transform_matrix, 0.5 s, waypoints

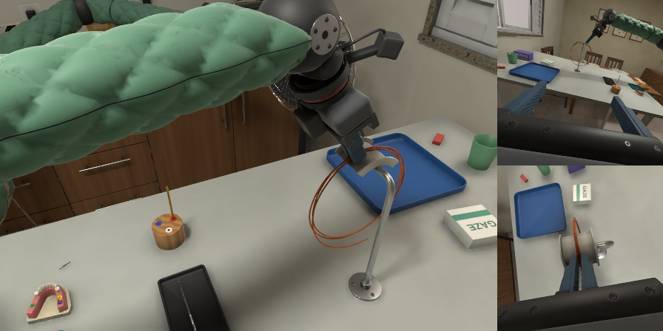R 915 -458 1140, 48 9 -87, 17 -99 0, 6. L 809 163 1076, 21 -97 -7, -98 -21 1, 110. Camera 687 -840 1438, 15 78 -61, 98 -22 -3
right matrix: 0.859 0.172 0.483 0.915 0.148 -0.985 0.088 -0.458 0.491 -0.004 -0.871 1.140; gripper: 0.006
left matrix: 0.022 -0.977 0.212 0.809 -0.068 -0.213 -0.975 0.163 0.997 0.007 -0.071 1.076; gripper: 0.110

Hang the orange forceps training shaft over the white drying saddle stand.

right matrix: 0.859 0.172 0.483 0.914 0.148 -0.985 0.088 -0.458 0.491 -0.004 -0.871 1.141; gripper: 0.016
left matrix: 0.021 -0.977 0.212 0.809 -0.068 -0.213 -0.975 0.163 0.997 0.006 -0.071 1.076
